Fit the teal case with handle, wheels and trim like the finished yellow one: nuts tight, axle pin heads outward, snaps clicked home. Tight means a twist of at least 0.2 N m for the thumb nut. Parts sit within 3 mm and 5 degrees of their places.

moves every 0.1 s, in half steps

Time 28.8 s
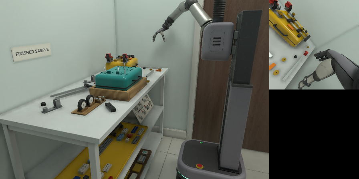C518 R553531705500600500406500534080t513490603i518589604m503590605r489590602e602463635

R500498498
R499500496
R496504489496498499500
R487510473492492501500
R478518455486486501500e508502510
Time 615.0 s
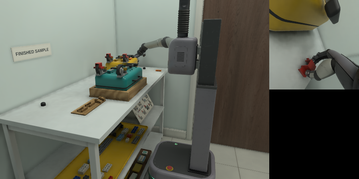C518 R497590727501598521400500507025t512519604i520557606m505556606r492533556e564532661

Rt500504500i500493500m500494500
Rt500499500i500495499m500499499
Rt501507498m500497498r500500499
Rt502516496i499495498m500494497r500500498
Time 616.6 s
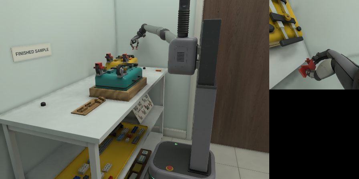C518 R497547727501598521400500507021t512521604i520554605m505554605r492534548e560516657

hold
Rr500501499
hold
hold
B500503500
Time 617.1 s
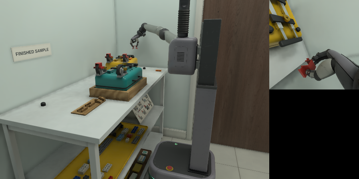C518 R497545727501598521400500507021t512521604i520554605m505554605r492535547e558516657

B500512500
B500524500
R498494489 B500537500
B500547499
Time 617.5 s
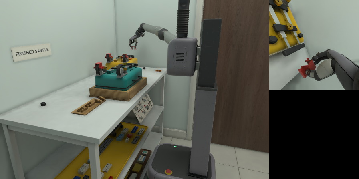C518 R493545716501598521400500507021t512521604i520554605m505554605r492535547e555516648

B499555499
B499560499
B500563500
B500563500
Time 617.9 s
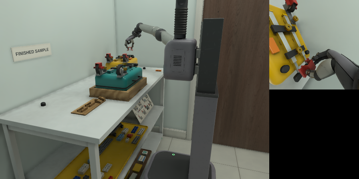C518 R485545690501598521400500507021t512521604i520554605m505554605r492535547e548516624

B500560499
B500555499
B500547500
B499537500
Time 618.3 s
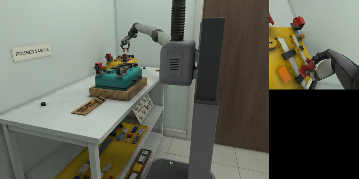C518 R479545670501598521400500508021t512521604i520554605m505554605r492535547e540516601

B499525500
B500513500
hold
hold
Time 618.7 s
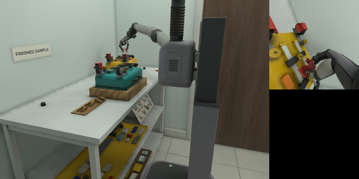C518 R477545664501598521400500508021t512521604i520554605m505554605r492535547e538516594

hold
hold
hold
hold
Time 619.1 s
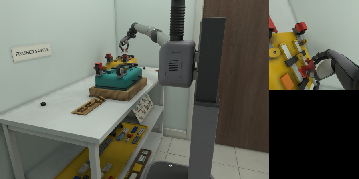C518 R477545664501598521400500508021t512521604i520554605m505554605r492535547e538516594

hold
R502492478
R502488458500502500500
R502482431500504500500
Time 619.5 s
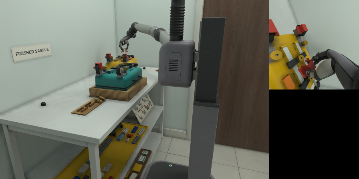C518 R477544661502598521400500508021t512521604i520554605m505554605r492535547e543514595

R503478403
R502474376500506500500
R502474354500506500500e599516506
R501474340500506500500e578540508
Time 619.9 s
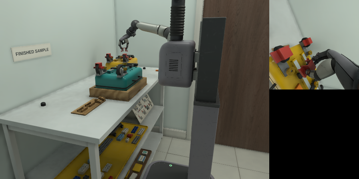C518 R477541644503598521401500511021t512521604i520554605m505554605r492535547e561513596

R500480331500506500500e555554510
R502486330500508500500e535550508
R504492330500508500500
R504496330500508500500
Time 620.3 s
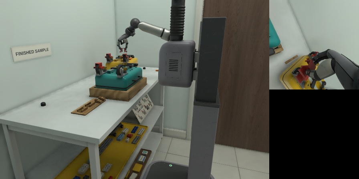C518 R478539613503598521401500516021t512521604i520554605m505554605r492535547e569520598

R504496330500508500500
R504498330498508500500e486480498
R504500330498508500500
R502500330498508500500
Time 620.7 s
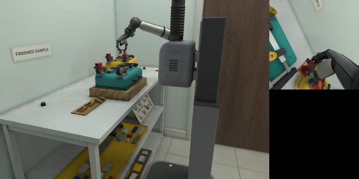C518 R478538585503598521402499521021t512521604i520554605m505554605r492535547e568518597

R502500330500508500500
R504500330500508498500
R504500332500508500500
R504500332498508500500e421398441
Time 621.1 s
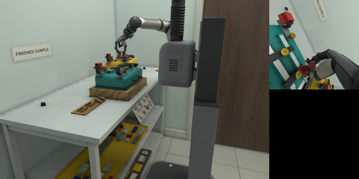C518 R479538557504598522403499525021t512521604i520554605m505554605r492535547e559503593

R502500332498508500500e414398425
R502500330498508500500e409400408
R504500332498508500500e410406392
R503500338498508500500e415418383
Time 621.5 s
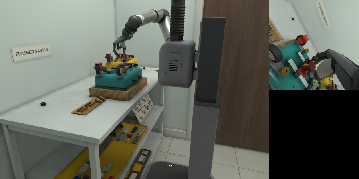C518 R479538530506598521404499530021t512521604i520554605m505554605r492535547e544486578

R503502358498508500500e429438390
R503506383e442458404
R503516417500504500500
R501524449
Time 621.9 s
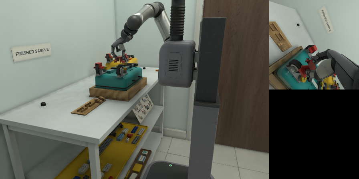C518 R480540511506598521406499533021t512521604i520554605m505554605r492535547e533477562

R501522474
hold
hold
hold
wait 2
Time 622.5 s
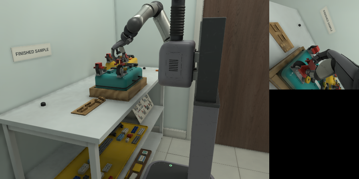C518 R480542509506598521406499533021t512521604i520554605m505554605r492535547e531477558

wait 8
R498500500
hold
hold
R500500498
hold
hold
R500504502
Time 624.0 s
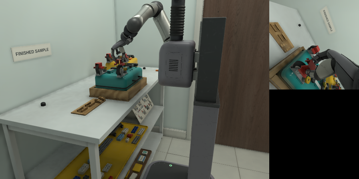C518 R480542509506598521406499533021t512521604i520554605m505554605r492535547e531477558

R499506506502500502500
R499508506
R499508504
R500508502
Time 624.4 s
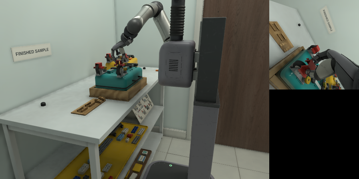C518 R480543510505598521406498533021t512521604i520554605m505554605r492535547e531477559

R498506500
R500504498t501519495i498489497m501491497r500501500
R503502496
R502504498
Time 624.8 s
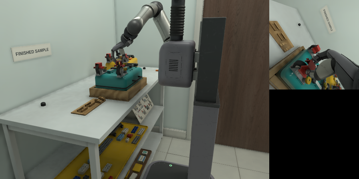C518 R480544510505598521406498533021t512521604i520554606m506554606r492536547e531477558

R500504498
R498506500
hold
R500504498
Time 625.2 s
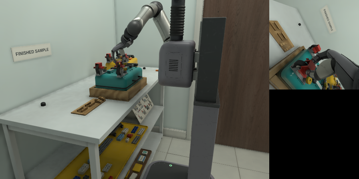C518 R480545510505598521406498533021t512520604i520553606m506554606r492536547e531477558

R500502498
hold
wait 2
Rt503519494
hold
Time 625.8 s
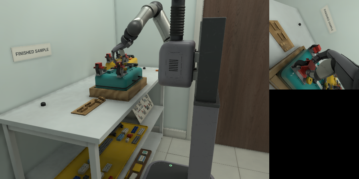C518 R480546510505598521406498533021t512520604i520553606m506554606r492536547e530477558

hold
hold
R500506500500502500500
R502510500500504502500
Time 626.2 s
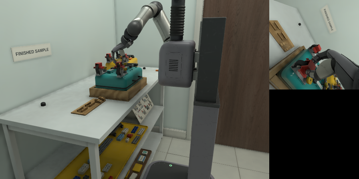C518 R480546511506598521406498533021t512521604i520554606m506554606r492536547e530477558

R502510500
hold
R500504498
hold
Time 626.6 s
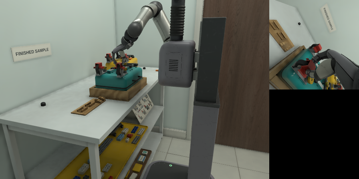C518 R480547511505598521406497535021t512521604i520554606m506554606r492536547e530477558

R500504498
R500506498500502500500
hold
R500504500
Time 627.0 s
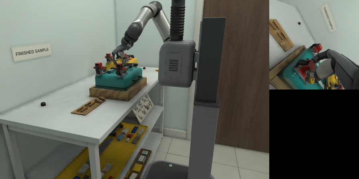C518 R480548511505598521406497535021t512521604i520554606m506554606r492536547e530477557

hold
Rt504519495i499490497
hold
hold
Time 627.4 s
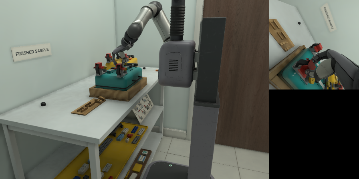C518 R480548511505598521407497535021t514520604i520554606m506554606r492536547e530477557

hold
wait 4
R498500498500496500500t503528490i498486495m498488495e495504505
R498502498t503531488i497484494m498486494e495506507
R498508498500496500500t503533487i497482493m498484493
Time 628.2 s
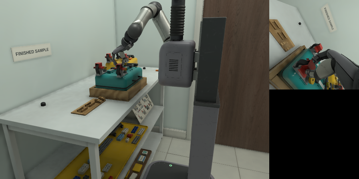C518 R480548511505598521406498534020t513521604i520554606m505553606r492536547e529477558

R500514498
R500520498
R500526500
R500530500
